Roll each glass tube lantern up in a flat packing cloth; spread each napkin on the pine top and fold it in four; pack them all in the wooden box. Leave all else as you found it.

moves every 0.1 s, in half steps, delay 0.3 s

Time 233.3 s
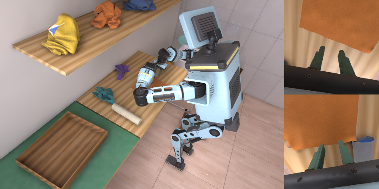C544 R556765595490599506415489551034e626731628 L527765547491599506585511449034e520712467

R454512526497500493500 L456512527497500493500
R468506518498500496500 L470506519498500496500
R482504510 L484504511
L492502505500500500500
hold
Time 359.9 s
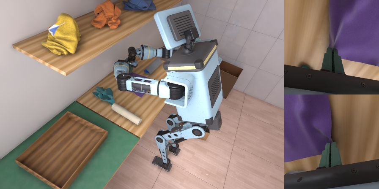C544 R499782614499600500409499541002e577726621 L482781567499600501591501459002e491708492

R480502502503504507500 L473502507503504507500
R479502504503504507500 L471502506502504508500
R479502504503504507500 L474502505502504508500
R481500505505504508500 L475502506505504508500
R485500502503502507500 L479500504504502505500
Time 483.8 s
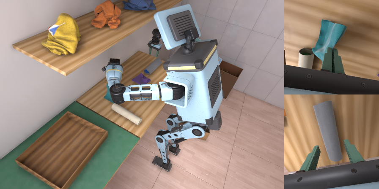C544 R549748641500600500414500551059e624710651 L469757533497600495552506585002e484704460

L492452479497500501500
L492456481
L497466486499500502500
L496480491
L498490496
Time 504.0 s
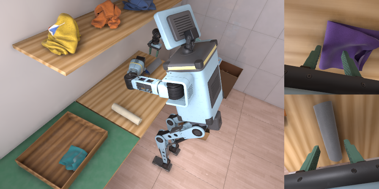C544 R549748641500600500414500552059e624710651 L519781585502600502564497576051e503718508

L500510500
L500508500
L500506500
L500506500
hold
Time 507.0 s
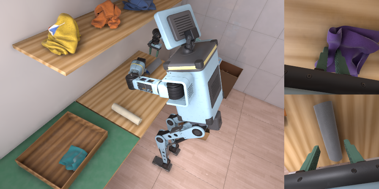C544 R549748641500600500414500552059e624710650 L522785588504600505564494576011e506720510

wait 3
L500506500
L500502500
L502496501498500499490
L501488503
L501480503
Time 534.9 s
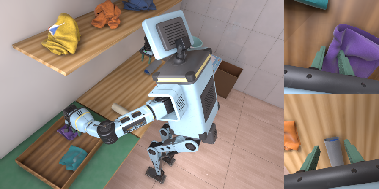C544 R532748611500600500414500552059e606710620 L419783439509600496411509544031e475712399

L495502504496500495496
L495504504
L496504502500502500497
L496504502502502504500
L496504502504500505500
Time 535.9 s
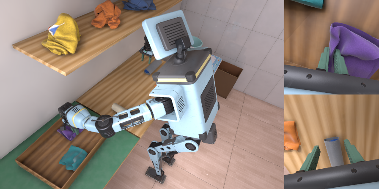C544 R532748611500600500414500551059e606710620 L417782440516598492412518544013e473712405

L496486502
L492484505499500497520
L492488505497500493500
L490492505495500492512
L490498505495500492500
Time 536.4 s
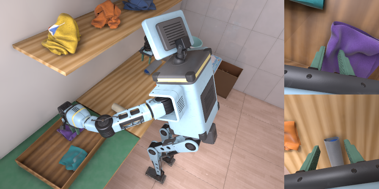C544 R531748611500600500414500552059e606710620 L417780440516598492412518544039e473712405

L492504505495500492500
L495508504497500493500
L497508501499500495500
L499508497
L500506500500500500494
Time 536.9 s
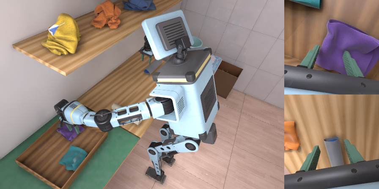C544 R531748611500600500414500552059e606710620 L414780441523597488414526543058e470712414

L497506501
L495506501499500502493
L495506501501500503500
L496506502503500507495
L496508502504500509500
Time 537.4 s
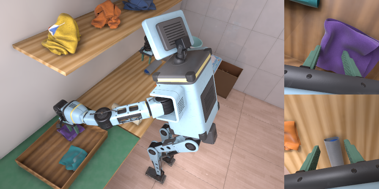C544 R532748611500600500414500552059e606710620 L414781441524596488414527543046e470712418

L497508501505500510500
L497506501503500507500
hold
hold
hold
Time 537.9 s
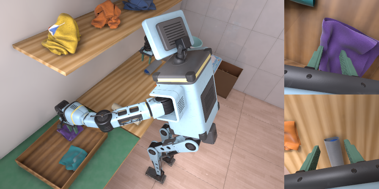C544 R532748611500600500414500551059e606710620 L413782442518598491412520544041e471713414

hold
L500508500505500508500e504492474
L500510500508500514500e511494455
L501510498509500517500
L500510500509500517500
L500510500507500516500
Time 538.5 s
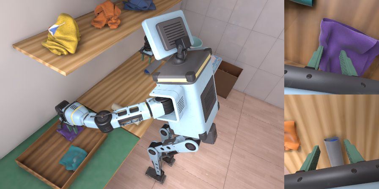C544 R532748611500600500414500552059e606710620 L412782442515599493412517544040e471712411

L501510498506500513500
L501508498504500509500
L500506500502500504506
L498506499
L497506501500500500509
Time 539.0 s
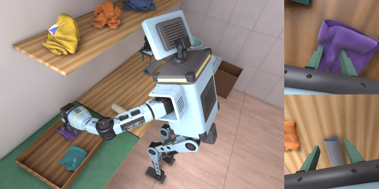C544 R532748611500600500414500552059e606710620 L412783442500600500411500545040e475711399

L497506501
L496506502500500500506
L493506503
L495506501
hold
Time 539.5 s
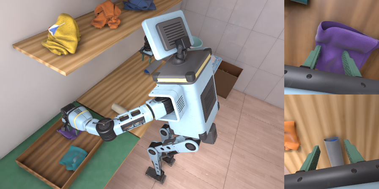C544 R532748611500600500414500552059e606710620 L412783442499600501411498545052e475712399

hold
L499506502
hold
L499506502500500500504
L496506502
L496506502500500500508
L496506502
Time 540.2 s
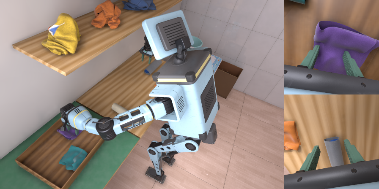C544 R532748611500600500414500551059e606710620 L411783443499600501411499545057e474712401

L496506502500500500505
L496506502
L496506502
hold
L497506501
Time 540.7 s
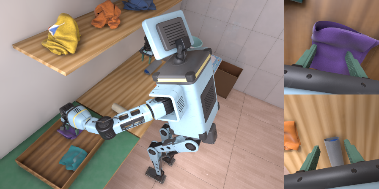C544 R532748611500600500414500552059e606710620 L410783443499600500411499545070e474712402

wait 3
L500502500
L500498500
L499490502
L499482502
L500474500
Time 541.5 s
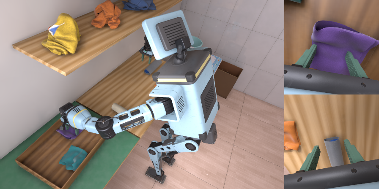C544 R532748611500600500414500552059e606710620 L409783443499600500411499545070e474712403

L501470498
L500466496502504501500
L500464493501508503495
L503462488499514502500
L504460481497518501496
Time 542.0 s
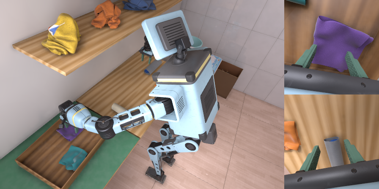C544 R531748611500600500414500552059e606710620 L409777443499600501411499545070e474710401

L503458479497522501500
L504458477496526502497
L506462475496528502500
L505468473497528501497
L501474471497530501500
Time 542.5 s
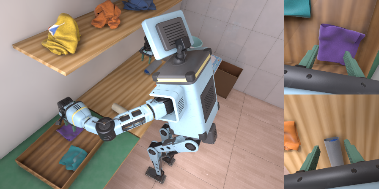C544 R531748611500600500414500552059e606710620 L410766439496600499419498559059e475706396

L500482472497532501497
L501484471498534499500
L502484469498534499497e510484480
L501484468497532501500e510482480
L500486469496534500497
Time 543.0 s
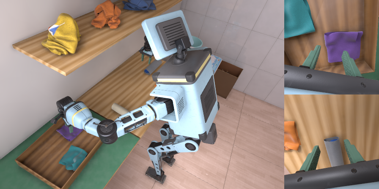C544 R531748611500600500414500552059e606710620 L411759431494600498440498580053e478702389

L502486469496534500500
L501486471497532501500
L500488472498530499500
L500490477498526499500
L501492482498518499500
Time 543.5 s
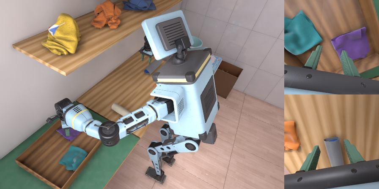C544 R531748611500600500414500552059e606710620 L411754422493600496471501596047e481698383

L502494489499510502497
L500498496500504500500
L498500499500502500500
hold
hold
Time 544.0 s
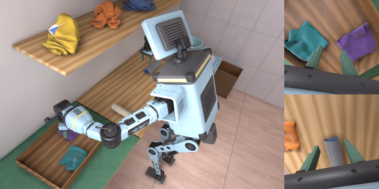C544 R531748611500600500414500552059e606710620 L411752418492600497485502599044e483697381

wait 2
L501502494500496500503
L502506485500492500506
L500510472501486498500
L499512462501480498506
L499514455501476498500
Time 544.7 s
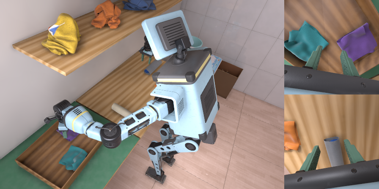C544 R531748611500600500414500552059e606710620 L411752418492600496485502599047e483697381

L499516448504472498505
L499516443504470498500
L500516446501470498505
L499518451501474498500
L500520453503476499500
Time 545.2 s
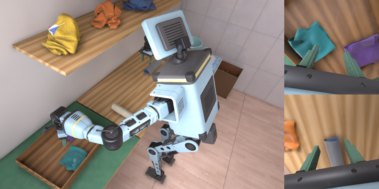C544 R531748611500600500414500552059e606710620 L411756407495600497466501594061e485697378

L500522461503478499500
L502526466501482498504
L500526472501484498500
L501526475501486498500
L503528476501486498500
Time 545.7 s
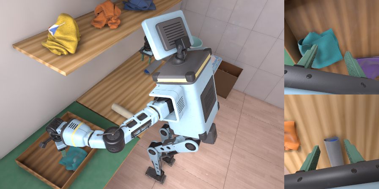C544 R531748611500600500414500552059e606710620 L411761394497600498444500583066e487698376

L503528476501488498500
L502526478501488498500
L500520481501490498503
L500514488501494498500
L501510494500496500500
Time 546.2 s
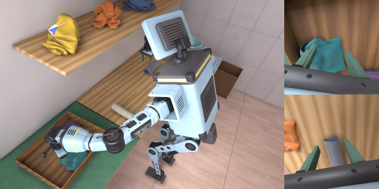C544 R531748611500600500414500552059e606710620 L411769387499600499433500574070e487700377

L500504496
hold
hold
hold
hold
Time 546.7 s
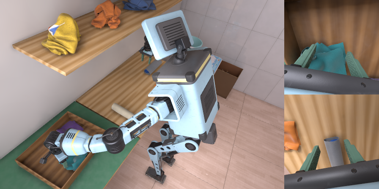C544 R531748611500600500414500552059e606710620 L411773384500600500429500570073e486701377

hold
L500504500500496500497
L498510499500490500491
L499518497500484500500
L499522495500480500495
L499524495502480501500
L498522496502482501500
L498520499500486500500
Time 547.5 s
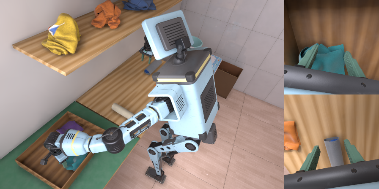C544 R531748611500600500414500552059e606710620 L411774383500600500424500565064e486702378

L500518500
L501516498
L501514498e498498503
L500512500
L499512502499500502497
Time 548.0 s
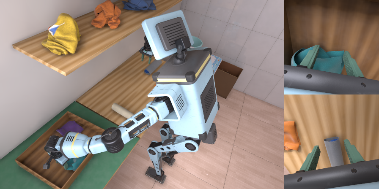C544 R531748611500600500414500552059e606710620 L410780382500600501416500554059e485705380

L499510502
L500506500
hold
hold
hold
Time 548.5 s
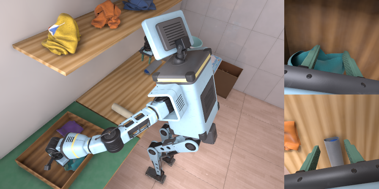C544 R531748611500600500414500552059e606710620 L410783382500600500416500554056e484705381

L500504500500500500503
L500506500500500500495
L497506501
L496506502500500500492
L493506503
L492506505500500500494
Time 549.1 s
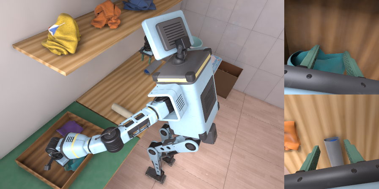C544 R532748611500600500414500552059e606710620 L411784382500600500416500554052e484705381

L492506505
L492506505502500501494
L492506505
L492506505
hold
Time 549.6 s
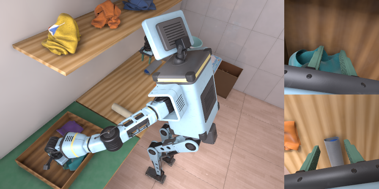C544 R532748611500600500414500552059e606710620 L409784383500600500416500554039e483706383

hold
hold
L499502502
L499498502
L497492501
L498484499
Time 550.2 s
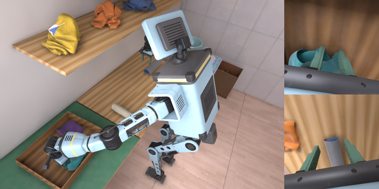C544 R532748611500600500414500552059e606710620 L408784384500600501416500554033e482707384

L500480500
L501478503499496502504
L500482504500490500500
L499486509500482500503
L500488516500474500500
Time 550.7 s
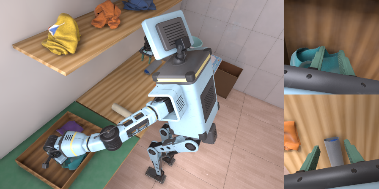C544 R531748611500600500414500552059e606710620 L408781384500600501416499554033e483705383

L499490518498470499503
L500492516498470499500
L500492516500472500500
L500492512500478500500
L499496509500484500500
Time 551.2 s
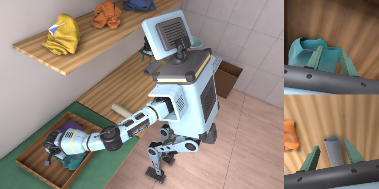C544 R531748611500600500414500552059e606710620 L408777387500600500407500537043e483704382

hold
hold
L500500500
hold
hold
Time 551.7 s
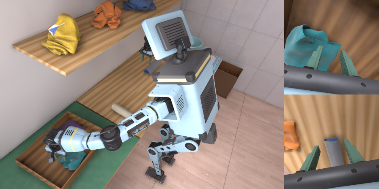C544 R531748611500600500414500552059e606710620 L408775390500600500402500520043e483703382

L500500500500506500500
L500500500500512500500
L497500501500522500500
L497500501500530500496
L497500501500534500500
L497502501500536500496
L496502502501536498500
